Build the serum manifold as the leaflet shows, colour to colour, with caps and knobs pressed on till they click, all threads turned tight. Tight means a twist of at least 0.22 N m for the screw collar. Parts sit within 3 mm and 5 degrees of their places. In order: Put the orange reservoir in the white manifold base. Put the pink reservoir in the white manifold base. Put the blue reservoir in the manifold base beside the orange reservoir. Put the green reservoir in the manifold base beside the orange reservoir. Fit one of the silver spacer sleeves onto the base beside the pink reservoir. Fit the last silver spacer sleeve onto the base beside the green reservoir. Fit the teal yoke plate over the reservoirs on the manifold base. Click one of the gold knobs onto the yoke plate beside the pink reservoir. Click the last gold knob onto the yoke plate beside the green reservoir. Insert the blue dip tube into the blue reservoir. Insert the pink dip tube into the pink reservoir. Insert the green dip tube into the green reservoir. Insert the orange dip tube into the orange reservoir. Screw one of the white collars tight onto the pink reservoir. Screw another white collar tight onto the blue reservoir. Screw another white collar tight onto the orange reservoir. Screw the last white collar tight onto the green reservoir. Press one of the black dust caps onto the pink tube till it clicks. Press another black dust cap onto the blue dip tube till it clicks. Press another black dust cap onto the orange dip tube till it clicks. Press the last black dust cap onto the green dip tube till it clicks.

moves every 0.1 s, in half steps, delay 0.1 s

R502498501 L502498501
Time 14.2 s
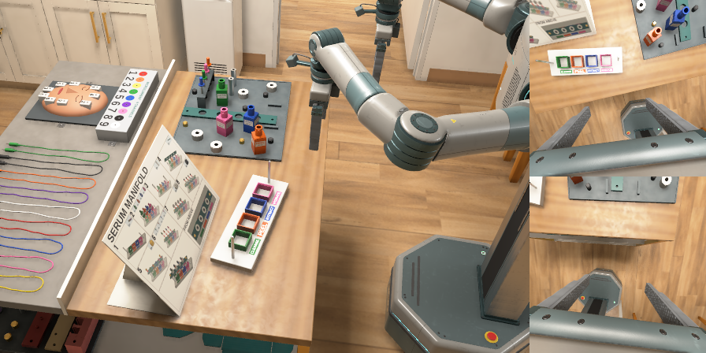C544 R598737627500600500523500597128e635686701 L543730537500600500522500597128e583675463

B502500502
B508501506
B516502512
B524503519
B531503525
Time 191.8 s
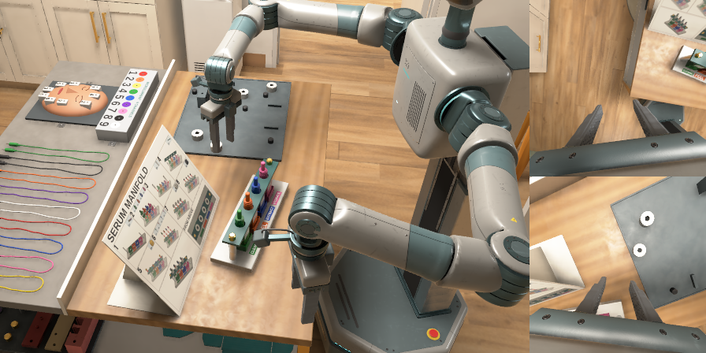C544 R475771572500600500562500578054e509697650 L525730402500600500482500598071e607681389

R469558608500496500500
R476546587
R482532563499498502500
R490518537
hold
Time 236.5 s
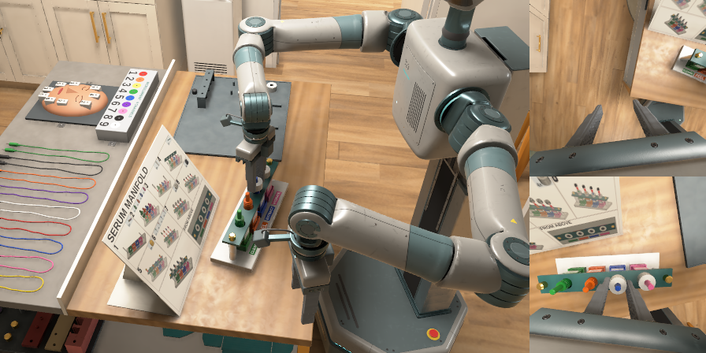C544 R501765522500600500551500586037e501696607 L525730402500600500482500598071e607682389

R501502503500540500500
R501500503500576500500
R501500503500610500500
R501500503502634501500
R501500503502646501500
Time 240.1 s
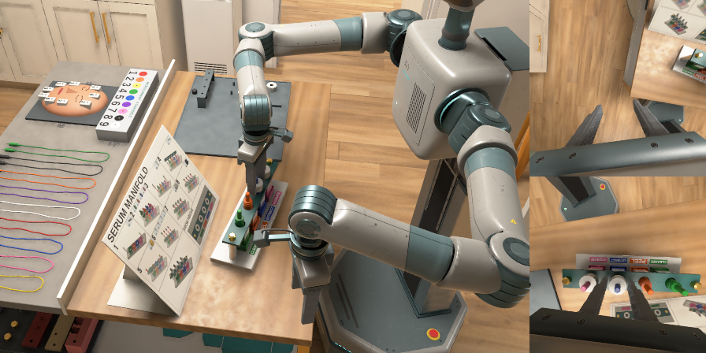C544 R501767522501600501467501406047e502700606 L525730402500600500482500598071e607682389

R501498503498350499500
R501498503500350500500
R503498503500350500500
R503498503500352500500
R501498503498352499500
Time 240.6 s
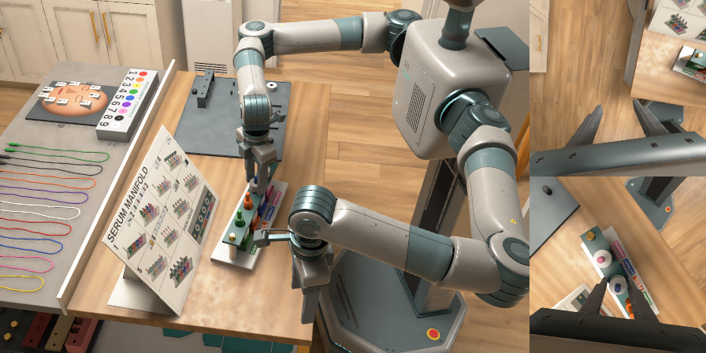C544 R501767522500600501563500422047e502699606 L525730402500600500482500598071e607682389

R501498503498352499500
R501498503498352499500
R501498503500352500500e500490500
R501498503499350502500
R501498503500350500500
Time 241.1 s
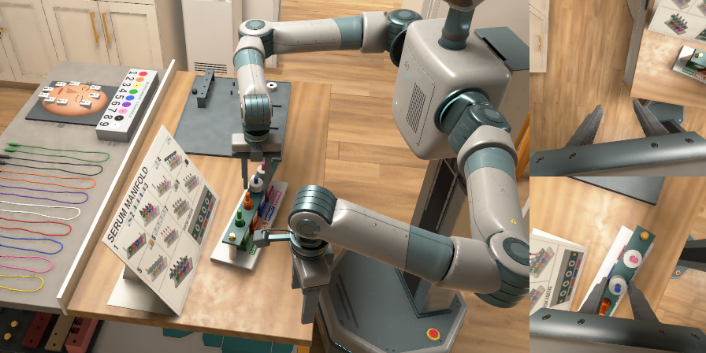C544 R501767522500600500599500512047e501698607 L524730402500600500482500598071e607682389

R501498503500350500500
R501498503500352500500
R502498501498352499500
R502498501500352500500
R502498501500352500500
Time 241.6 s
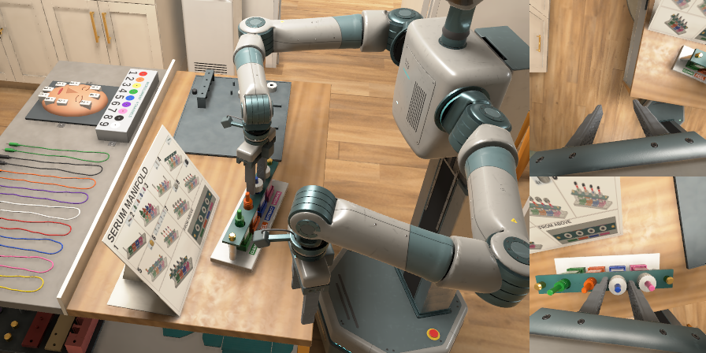C544 R501767522500600500541500591047e501696607 L525730402500600500482500598071e607681389

R501498503500350500500
R503498503500350500500
R503498503500350500500
R503498503500352500500
R501498503500352500500
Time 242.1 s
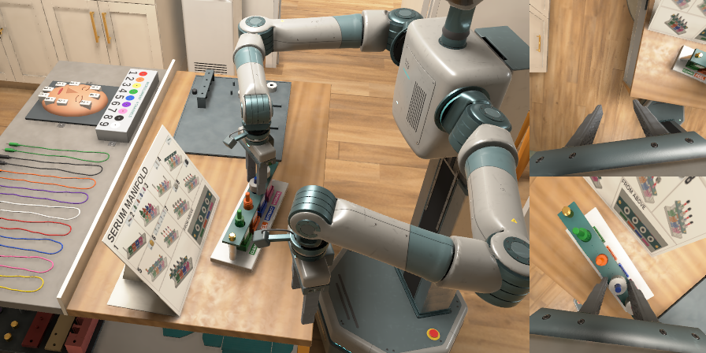C544 R501766522500600500444500583047e501696607 L525730402500600500482500598071e607681389

R501498503500358500500
R501498503500396500500
R501498503500440500500
hold
hold
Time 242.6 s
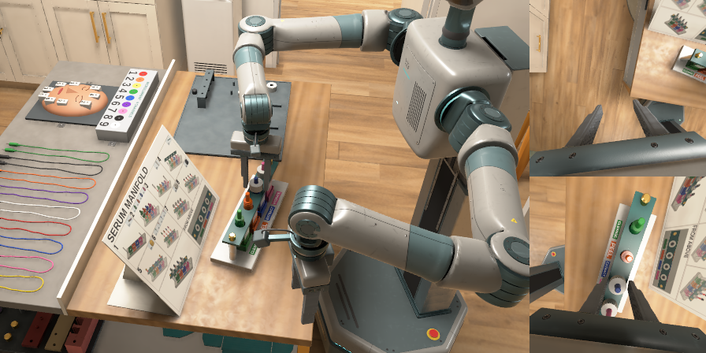C544 R501766522500600500401500514047e501695607 L525730402500600500482500598071e607681389

hold
hold
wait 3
R503500503500518500460
R503500503500540500460
R503500503500576500490
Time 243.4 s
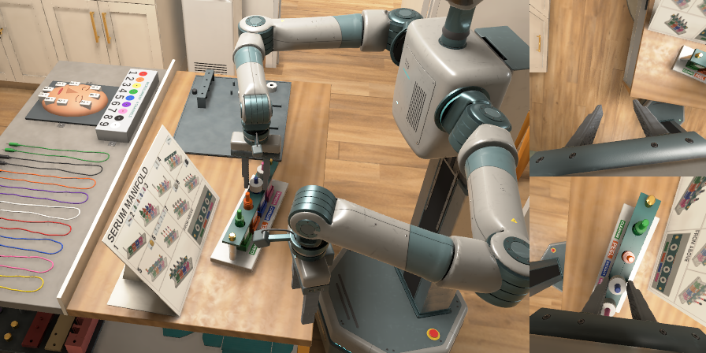C544 R501766522500600500401500513037e501695607 L525730402500600500482500598071e607681389

R503500503500610500490
R503502503500632500490
R503502503500644500500e500502500
R503502503498648499500
R503502503498648499500
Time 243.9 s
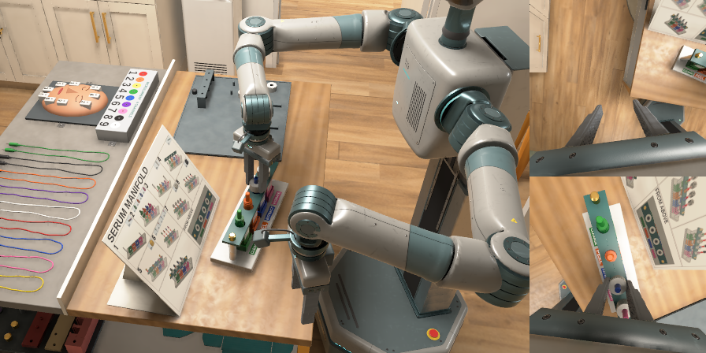C544 R501767522500600500432500574037e501696607 L525730402500600500482500598071e607681389

R503502503500648500500
R501502503500648500500
R501502503500650500500
R501502503500650500500
R503502503500650500500
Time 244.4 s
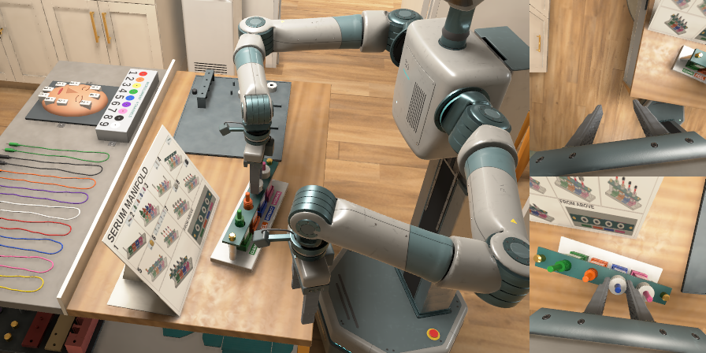C544 R501767522499600500527500596037e501696607 L525730402500600500482500598071e607682389

R503502503500650500500
R503502503500650500500
R501502503500648500500
R501502503500648500500
R501502503500648500500
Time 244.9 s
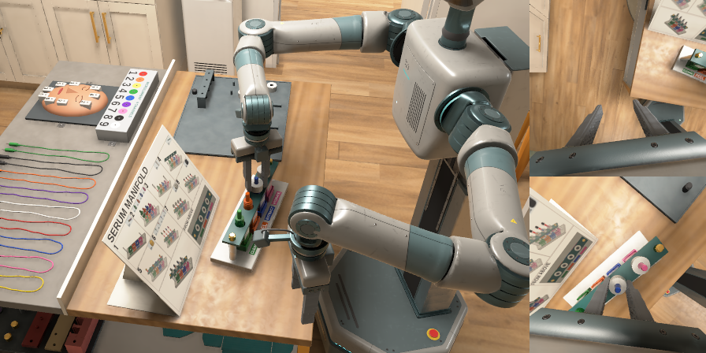C544 R501767522500600500596500527037e502698607 L525730402500600500482500598071e607682389

R503502503500650500500
R503502503500650500500e501506498
R503502503500650500500
R503502503500650500500
R503502503500650500500
